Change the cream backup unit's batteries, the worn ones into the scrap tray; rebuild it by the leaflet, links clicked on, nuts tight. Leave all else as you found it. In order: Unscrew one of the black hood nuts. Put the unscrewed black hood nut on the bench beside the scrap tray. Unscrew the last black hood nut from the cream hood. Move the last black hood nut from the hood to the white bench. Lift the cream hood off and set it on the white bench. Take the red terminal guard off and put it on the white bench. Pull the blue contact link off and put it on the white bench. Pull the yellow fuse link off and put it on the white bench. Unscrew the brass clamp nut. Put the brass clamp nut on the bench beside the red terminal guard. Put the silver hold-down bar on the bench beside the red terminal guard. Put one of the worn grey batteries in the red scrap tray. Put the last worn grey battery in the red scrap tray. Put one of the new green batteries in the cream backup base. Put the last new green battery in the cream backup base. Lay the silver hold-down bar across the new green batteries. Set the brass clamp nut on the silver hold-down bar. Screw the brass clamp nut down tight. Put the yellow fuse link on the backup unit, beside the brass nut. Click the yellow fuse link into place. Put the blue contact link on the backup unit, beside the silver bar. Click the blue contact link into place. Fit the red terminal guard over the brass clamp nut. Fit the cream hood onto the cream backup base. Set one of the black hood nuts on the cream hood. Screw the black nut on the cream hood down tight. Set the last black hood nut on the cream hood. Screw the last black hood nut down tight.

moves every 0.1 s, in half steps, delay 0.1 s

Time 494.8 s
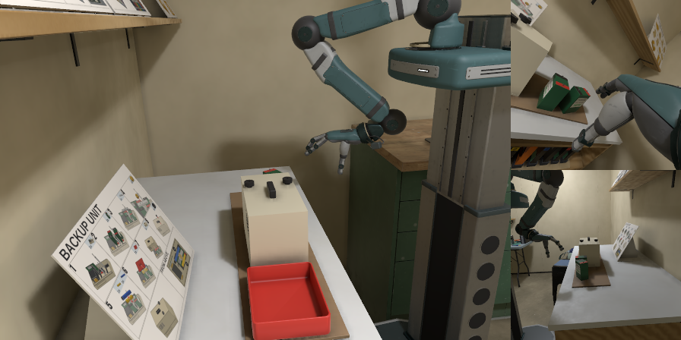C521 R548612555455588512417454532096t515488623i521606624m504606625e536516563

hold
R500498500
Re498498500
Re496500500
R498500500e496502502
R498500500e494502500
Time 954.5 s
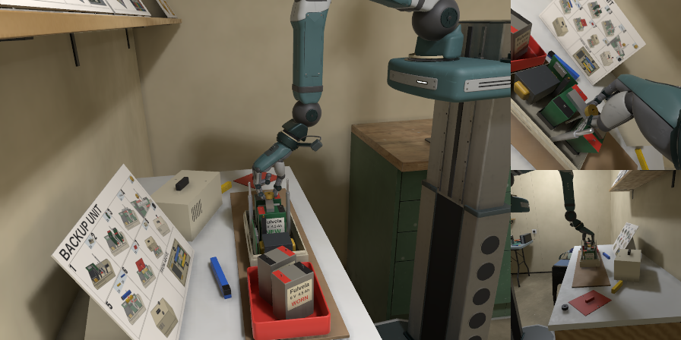C521 R503614502499600502404499471009t514530624i517564626m507544569e541474516

Rt502496500i499503500
Rt501495500i499504500
Rt497496499i503503499
Rt490500500i509500500
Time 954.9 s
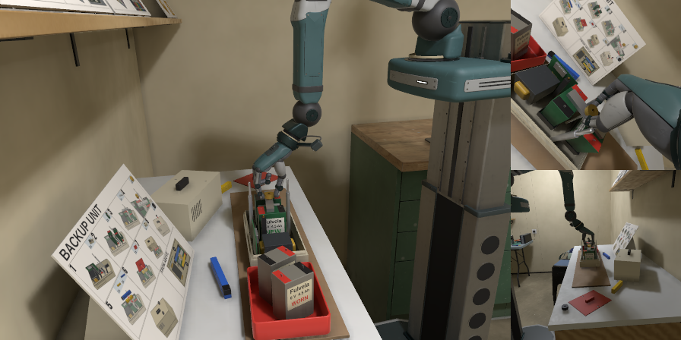C521 R503614502499600502404499471014t517527624i515567626m507544569e541474516

Rt485505500i514496500
Rt486507500i513493500
Rt493508499i506492499
Rt503511499i498489498
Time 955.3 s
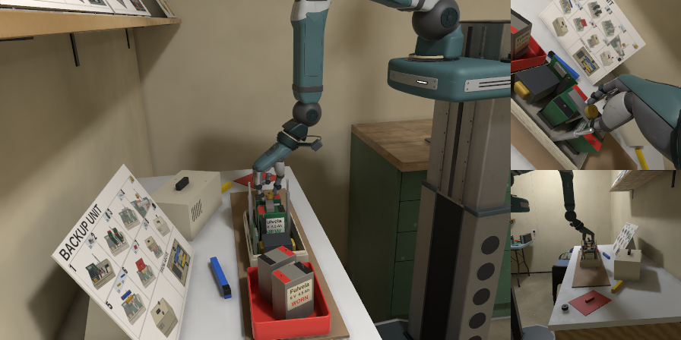C521 R503614502499600502404499471010t502529624i529564626m507544569e541474516

Rt509513499i493487497
Rt512508499
hold
Ri495491497
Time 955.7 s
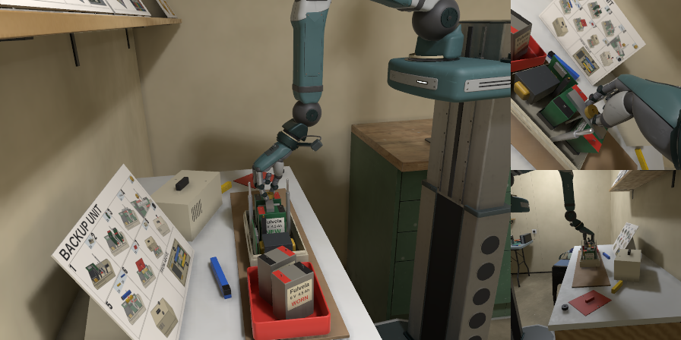C521 R503614502499600502404499471001t503536624i528558626m507544569e541474516

Rt510508498i494491496
Rt511508497i493491495
Rt512509497i493490495
Rt512510497i494489496
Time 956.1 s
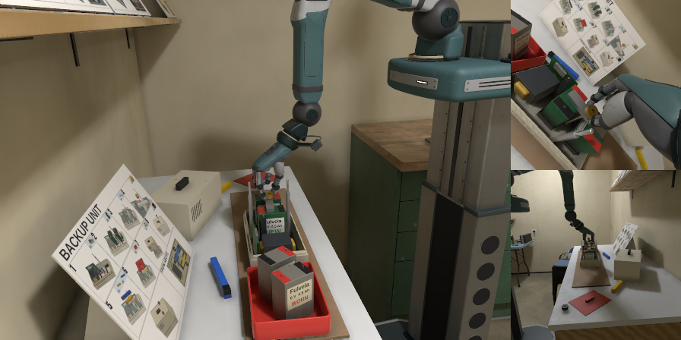C521 R503614501499600502404499471005t506533624i524561626m507544569e541474516

Rt511512496i496488496
Rt509513496
Rt504500500i497500500
Rt503497500i498502500
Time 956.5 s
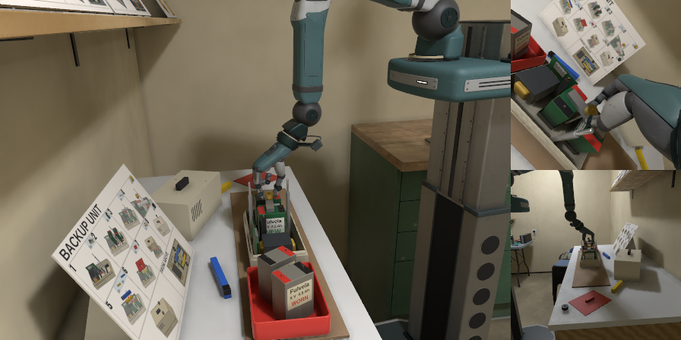C521 R503614502499600502404499471009t514530624i517564626m507544569e541474516

Rt502495500i498504500
Rt499496499i501503499
Rt493498500i507501500
Rt486503500i512497500
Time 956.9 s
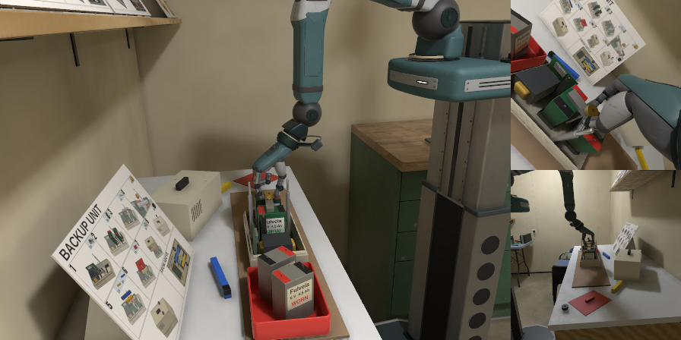C521 R503614502499600502404499471015t516525624i515567626m507544569e541474516

Rt485507500i514494500
Rt490508500i509493500
Rt499510500i501491499
Rt507512499i495488497
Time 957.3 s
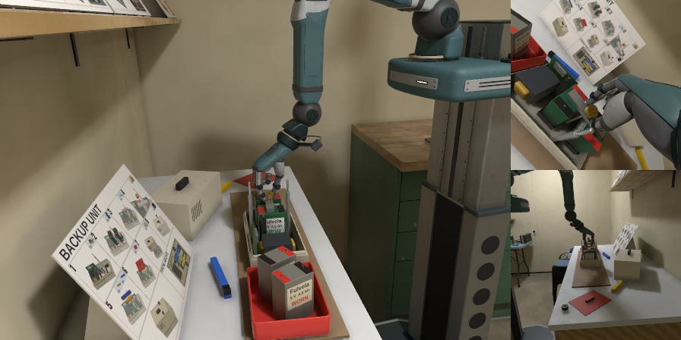C521 R503614502499600502404499471008t500530624i530562626m507544569e541474516

Rt510513498i493487496
Rt511507499i495490497
Ri495491497
Rt511507498i494490496
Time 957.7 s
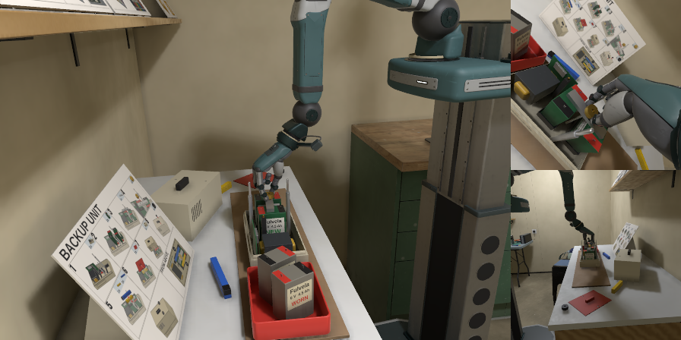C521 R503614502499600502404499471001t503536624i528559626m507544569e541474516

Rt511508498i493490496
Rt512509497i493490496
Rt512510496i494489495
Rt512512496i495488495
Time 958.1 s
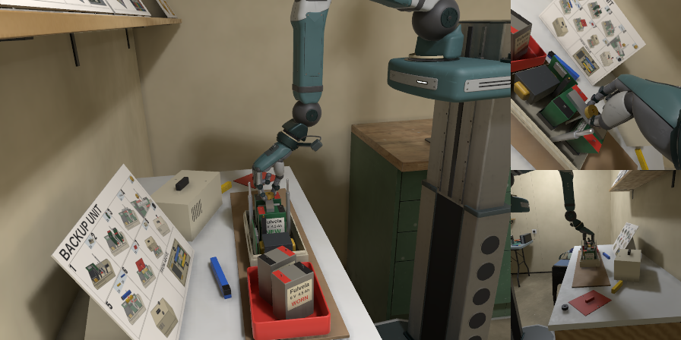C521 R503614501499600502404499471006t507532625i523562626m507544569e541474516

Rt511513496
Ri499487496
Rt504499500i498501500
Rt503496500i498504500
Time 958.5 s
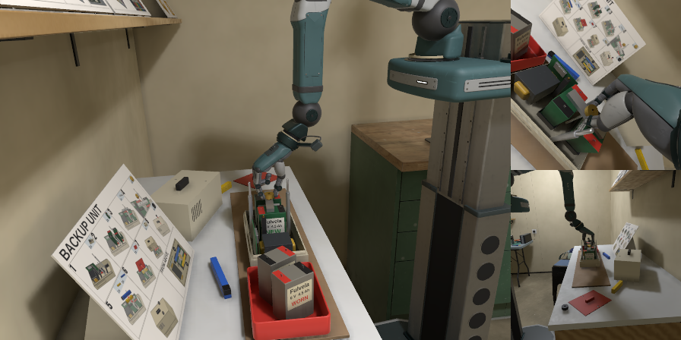C521 R503614502499600502404499471010t514529625i516564626m507544569e541474516

Rt502496499
Rt496497499i504502499
Rt488501500i510499500
Rt484505500i514495500
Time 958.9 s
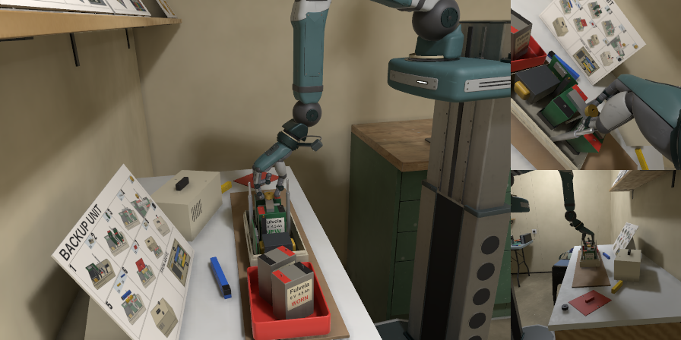C521 R503614502499600502404499471016t516525624i516567626m507544569e541474516

Rt486508500i512493500
Rt495509500i505492499
Rt505511499i498489498
Rt510513498i493487496
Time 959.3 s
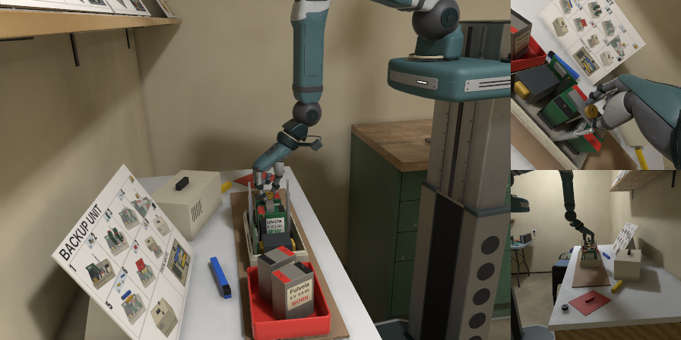C521 R503614502499600502404499471006t499532624i530561625m507544569e541474516

Rt512508499i494489497
Ri494490497
hold
Rt511508498i493490496
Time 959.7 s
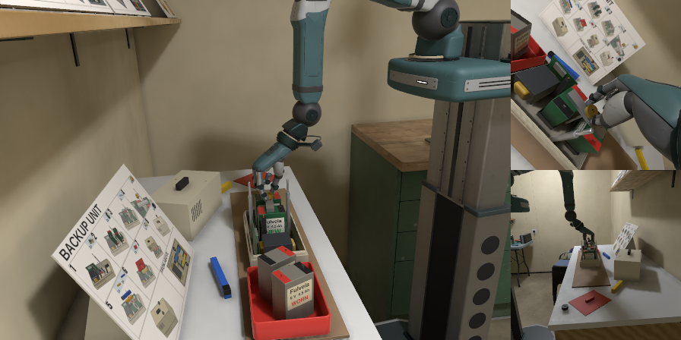C521 R503614502499600502404499471002t503534624i528559626m507544569e541474516

Rt512509497i493490495
Rt513510496i493489495
Rt512511496i494488495
Rt511513496i495487496
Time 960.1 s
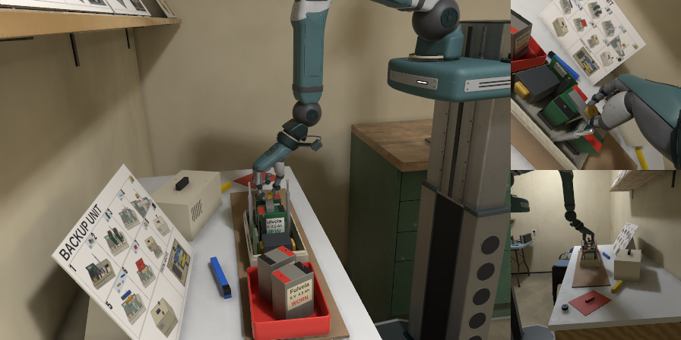C521 R503614501499600502404499471008t508531624i522563626m507544569e541474516

Rt510514496
Rt504500500i498500500
Rt503497500i500502500
Rt502496499i500504499
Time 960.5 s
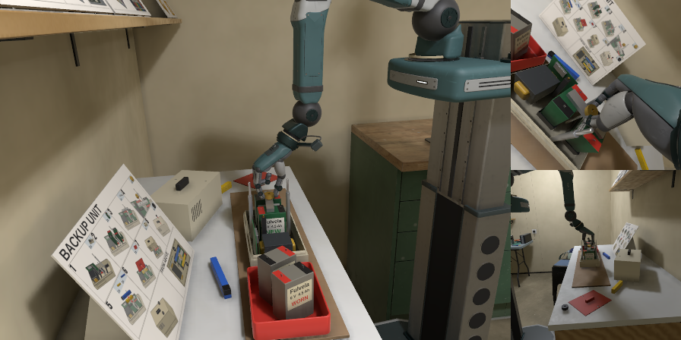C521 R503614502499600502404499471011t515529625i515565626m507544569e541474516

Rt498497499i502502499
Rt491499500i508500500
Rt485504500i513496500
Rt485507500i513493500
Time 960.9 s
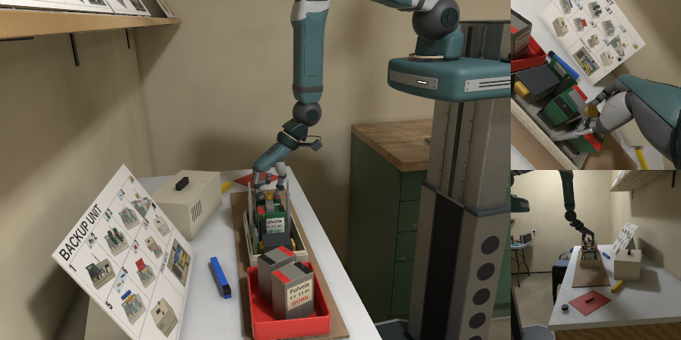C521 R503614502499600502404499471016t513525624i518568625m507544569e541474516

Rt492508500i508492500
Rt501510500i500491499
Rt508513499i494488497
Rt510512498i493487496
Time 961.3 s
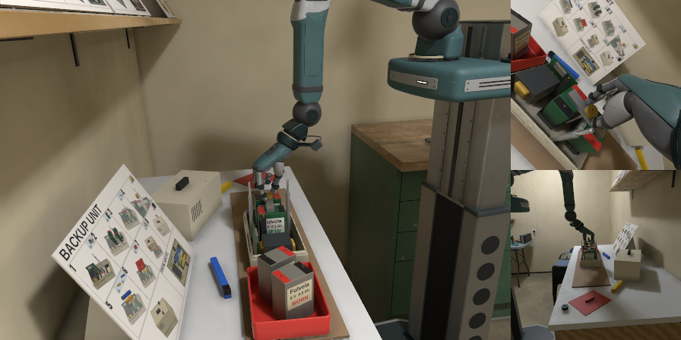C521 R503614502499600502404499471003t501534624i531559626m507544569e541474516

Rt511508499i494490497
hold
Rt512508498i494490496
Rt512509497i493490495
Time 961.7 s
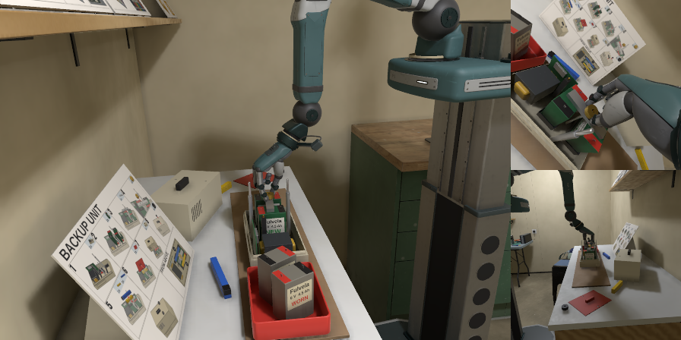C521 R503614502499600502404499471003t504534625i528559626m507544569e541474516

Rt512509496i493490495
Rt512511496i493489495
Rt511512496i495488496
Ri497487496
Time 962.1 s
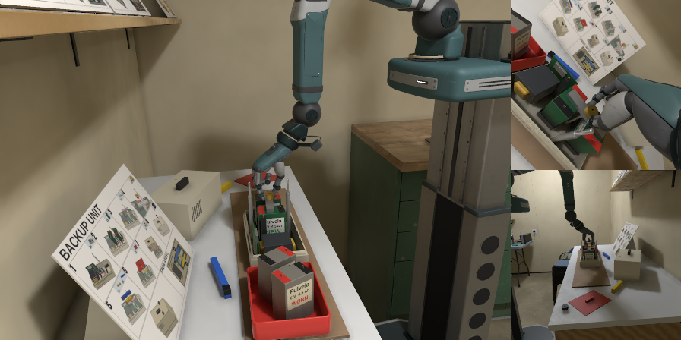C521 R503615502499600502404499471008t510531624i521563626m507544569e541474516

Rt507514496
Rt502498500i498501500
Rt501495500i498504500
Rt500495500i500504500
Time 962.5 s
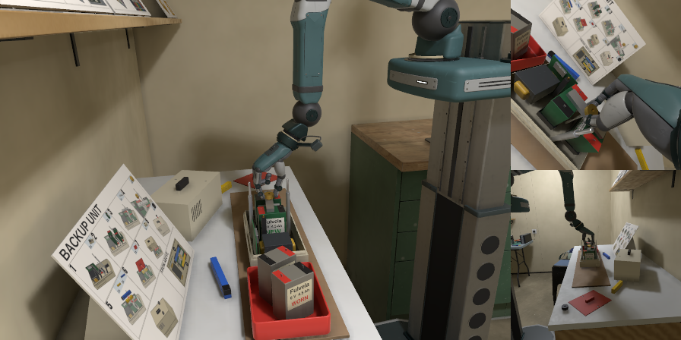C521 R503615502499600502404499471010t516530624i516564626m507544569e541474516

Rt494497500i505502500
Rt488502500i512498500
Rt484506500i514494500
Rt489508499i511492499
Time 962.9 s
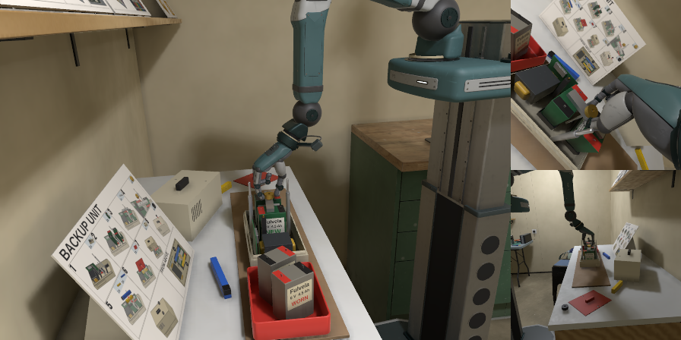C521 R503614502499600502404499471015t510526625i521567626m507544569e541474516

Rt497509499i503491498
Rt506511499i496489497
Rt510513499i493487497
Rt511507500i494491498
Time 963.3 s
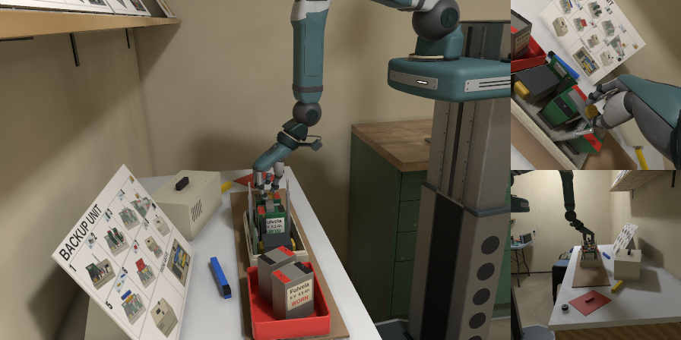C521 R503614502499600502404499471001t502535624i530558625m507544569e541474516

Rt510507499i494491497
Rt511507498i494491496
Ri494491496
Rt512509497i494490496
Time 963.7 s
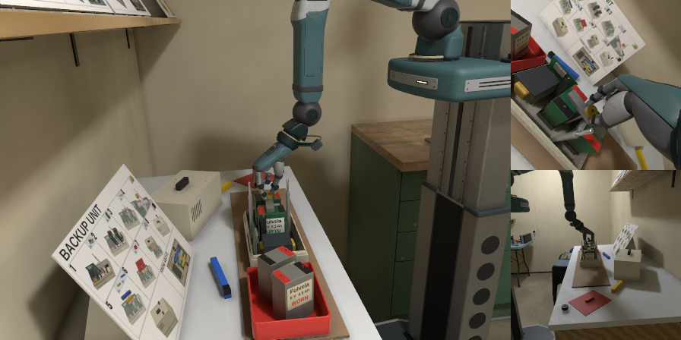C521 R503614502499600502404499471003t505534625i526559626m507544569e541474516

Rt512510496i494490495
Rt511511496i494489496
Rt510512496
Rt509513496i498487496
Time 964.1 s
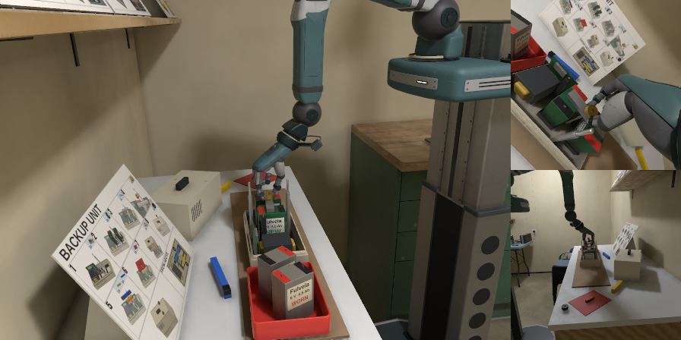C521 R503614502499600502404499471008t511530624i519563626m507544569e541474516

Rt503499500i498500500
Rt502496500i499503500
Rt501495500i499504500
Rt497497499i503503499
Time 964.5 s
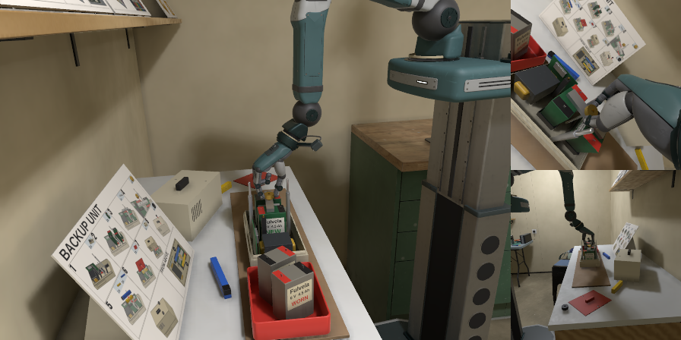C521 R503614502499600502404499471012t516528624i515565626m507544569e541474516

Rt490500500i509500500
Rt485505500i514496500
Rt486507500i513493500
Rt493509499i506492499
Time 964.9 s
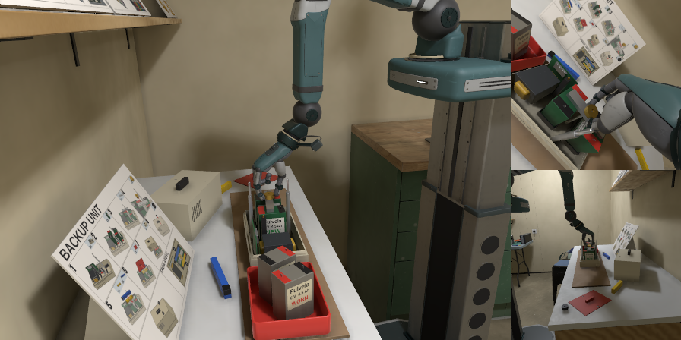C521 R503614502499600502404499471014t507526624i524567626m507544569e541474516

Rt502511499i498490498
Rt509513499i493487497
Rt511508500
hold
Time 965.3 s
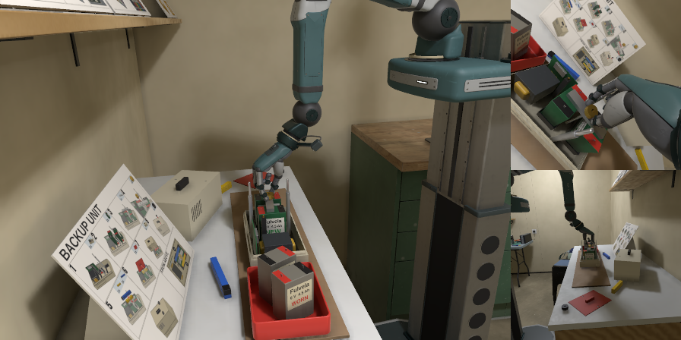C521 R503614502499600502404499471001t502536624i529559625m507544569e541474516

Rt511507498i495490496
Rt511508498i494491496
Rt512508497i493490495
Rt513509497i493490496
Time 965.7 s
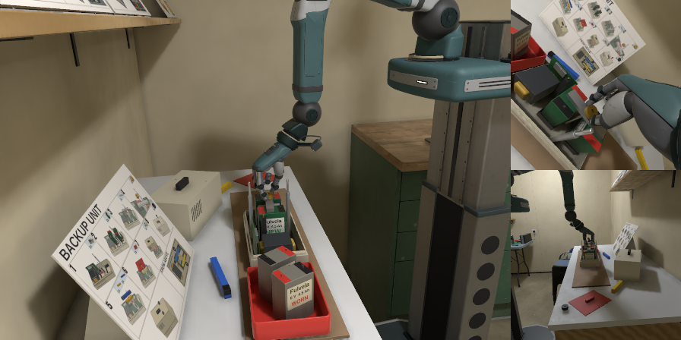C521 R503614502499600502404499471003t504534624i527560626m507544569e541474516

Ri494489495
Rt512512496i495488496
Rt510513496
Rt506500500i497500500
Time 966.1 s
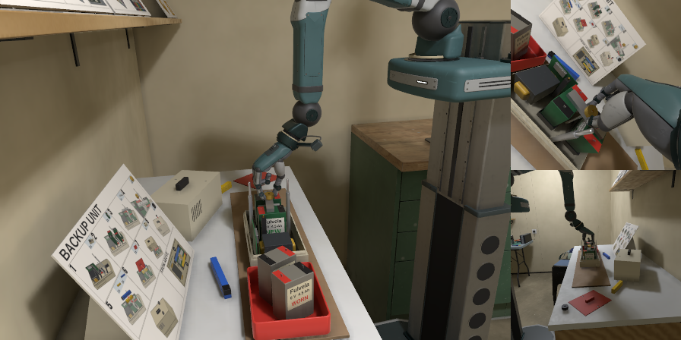C521 R503614502499600502404499471009t511530624i519564626m507544569e541474516

Rt504498500i498502500
Rt503496499i498504499
Rt499497499i500503499
Rt492498500i506501500
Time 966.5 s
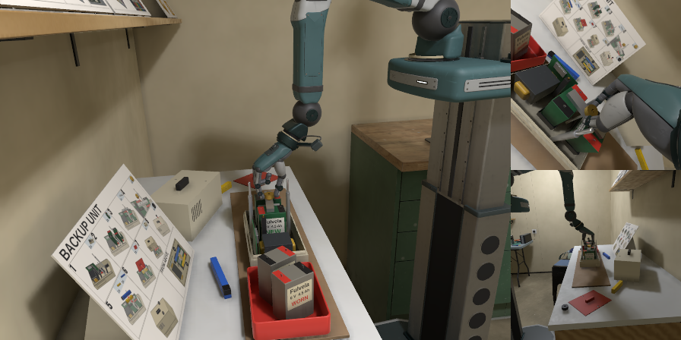C521 R503614502499600502404499471013t517527624i515567626m507544569e541474516

Rt486503500i512497500
Rt485507500i515493500
Rt490508500i509492500
Rt499509500i501491499
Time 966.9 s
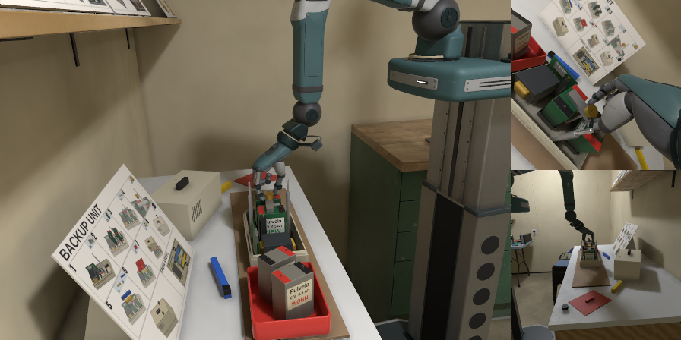C521 R503614502499600502404499471012t504528624i527565626m507544569e541474516

Rt507512499i495488497
Rt510513498i493487496
Rt511508499i494490497
Rt511507499
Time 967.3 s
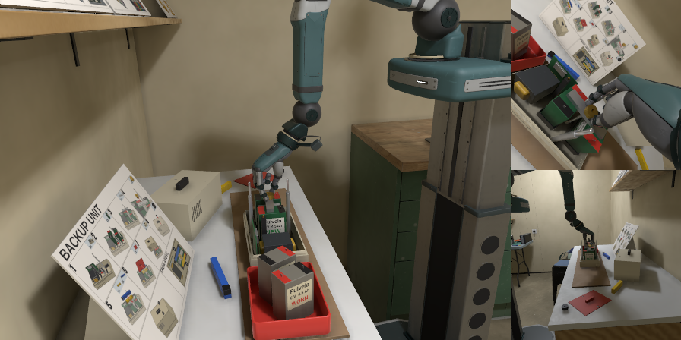C521 R503614502499600502404499471001t502536624i529559626m507544569e541474516

Rt511507498i494490496
R500500500t512508498i494490496
Rt512509497i493490495
Rt513511496i494489495
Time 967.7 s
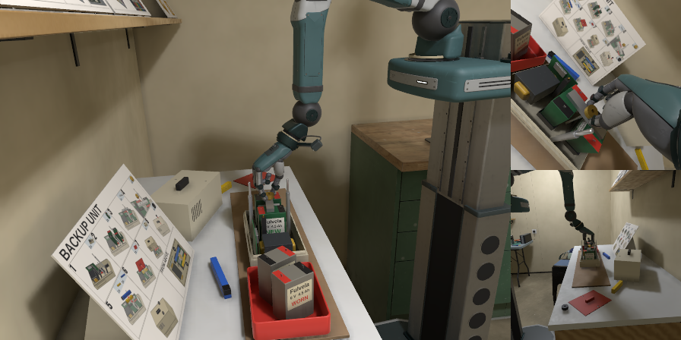C521 R503614502499600502404499471005t505532624i525561626m507544569e541474516

Rt512512496i495488496
Rt511513496i497487496
hold
Rt503499500i497501500
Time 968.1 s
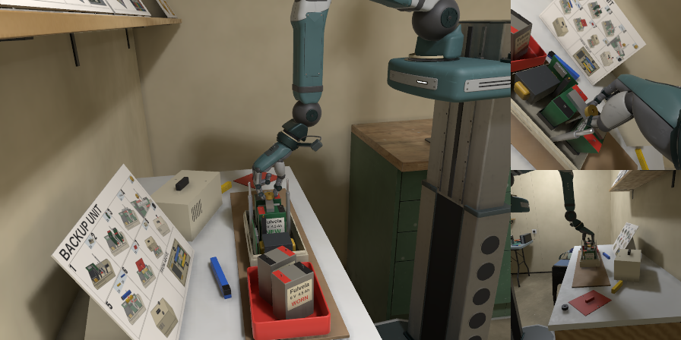C521 R503614502499600502404499471010t514530624i517564626m507544569e541474516

Rt501496500i498504500
Rt500496499
Rt495497499i504502499
Rt489501500i511499500
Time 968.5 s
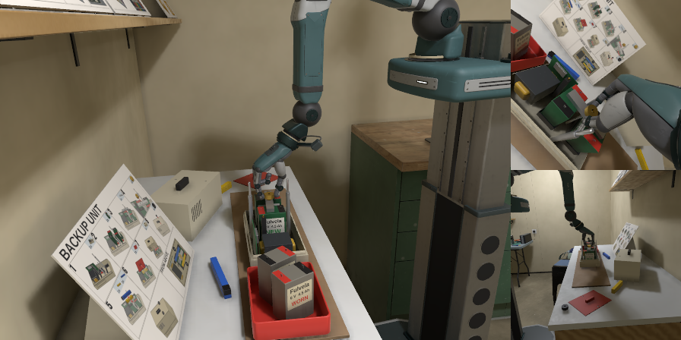C521 R503614502499600502404499471014t516526624i515567626m507544569e541474516

Rt485505500i515495500
Rt487507500i512493500
Rt495509500i504491499
Rt504511500i496489498
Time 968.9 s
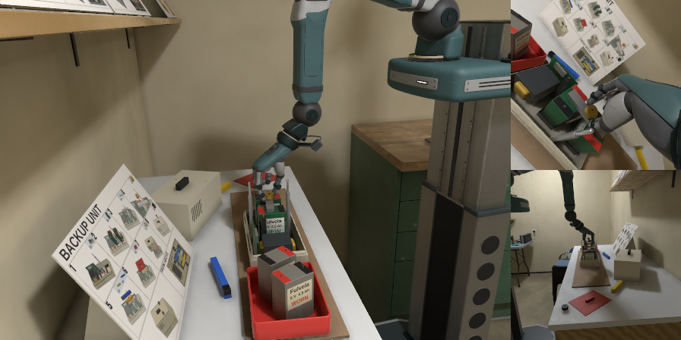C521 R503614502499600502404499471010t501529624i530563626m507544569e541474516

Rt510513498i493487496
Rt512508499i494490497
hold
Ri494490496
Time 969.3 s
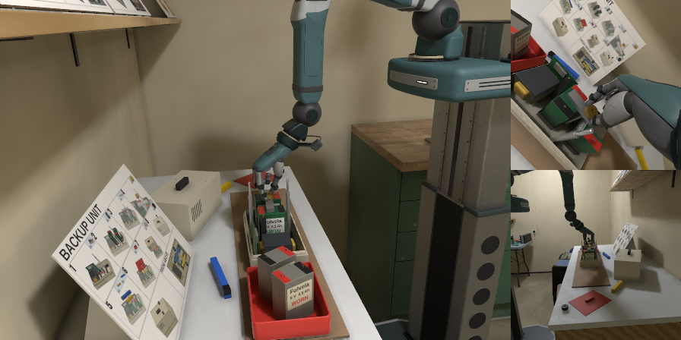C521 R503614502499600502404499471002t503535624i528559626m507544569e541474516

Rt511508498i494490496
Rt512509497i493490496
Rt513510496i494490495
Rt513511496i494489495
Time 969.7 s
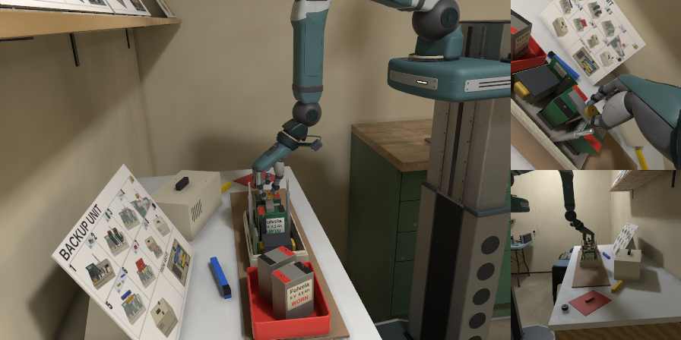C521 R503614501499600502404499471006t505532624i524561626m507544569e541474516

Rt511513496i495488496
Rt509514496
Rt504500500i497500500
Rt503497500i499502500
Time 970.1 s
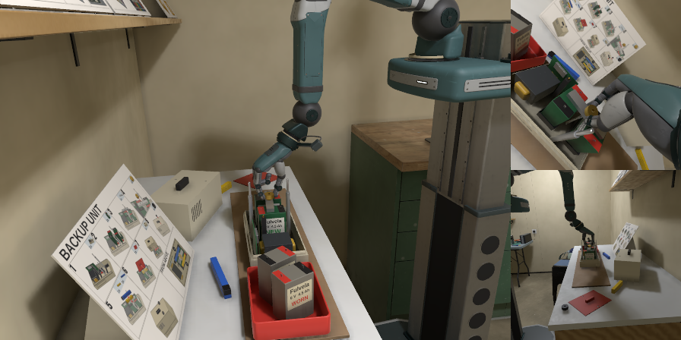C521 R503614502499600502404499471010t514529624i516564626m507544569e541474516

Rt502495500i500504500
Rt498497499i502503499
Rt491499499i508500499
Rt485504500i513496500
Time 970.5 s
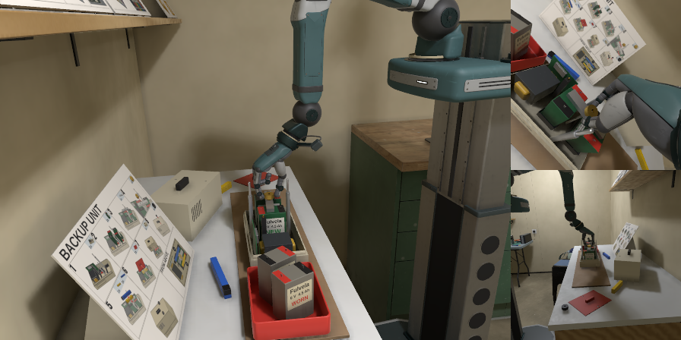C521 R503614502499600502404499471016t517525624i516568626m507544569e541474516

Rt485507500i514493500
Rt492508500i508493500
Rt501510500i500491499
Rt508512499i494488497
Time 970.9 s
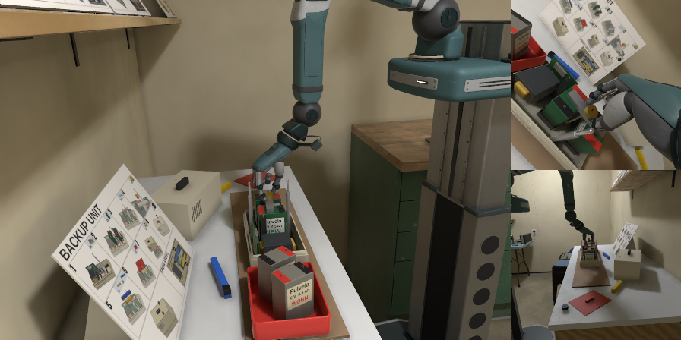C521 R503614502499600502404499471007t500531624i531562625m507544569e541474516

Rt510512498i493487496
Rt511508499i494490497
Ri494491497
Rt511508498i493491496
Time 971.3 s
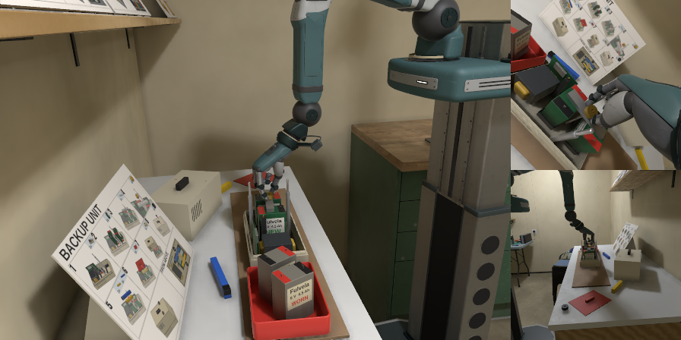C521 R503614502499600502404499471001t503535624i529559626m507544569e541474516

Rt512508497
Rt512509496i493490495
Rt513511496
Ri495488496
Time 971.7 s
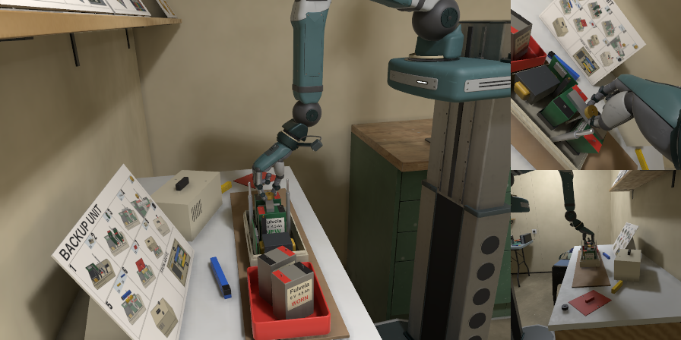C521 R503614501499600502404499471007t507531624i523562626m507544569e541474516

Rt510513496i497487496
hold
Rt504510497i500490497
Rt502501499i500498499
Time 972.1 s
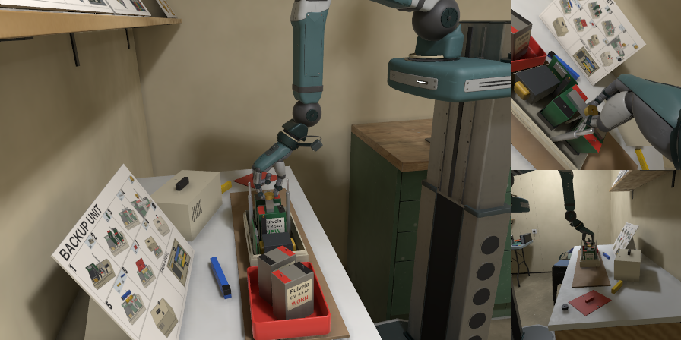C521 R503614502499600502404499471010t515529624i516564626m507544569e541474516

Rt502496500i499504500
Rt501496500
hold
Rt499498500
